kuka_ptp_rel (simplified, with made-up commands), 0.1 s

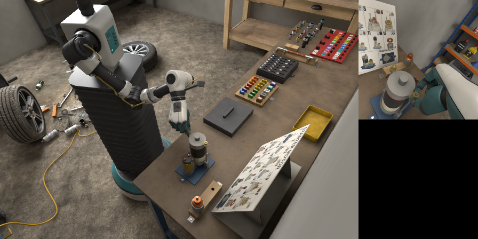R joints 28 -6 96 -50 -101 71, 504 -315 203, 23 -10 -97, 7 -99 12, 1, tips 16 35 125, 16 57 125, 6 44 70, -10 41 62, -21 40 56. Torso joints 441. Base. Camera 705 -924 970, -24 64 -73, 96 26 -10

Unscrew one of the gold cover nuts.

PTP_REL {A1 -1.47, A2 2.35, A3 3.95, A4 7.42, A5 1.58, A6 -10.76}
GRIP(0.0)
SET_middle({middle_x 0.0, middle_y 0.1, middle_z -1.8})
SET_ring({ring_x 0.1, ring_y 0.0, ring_z -2.5})
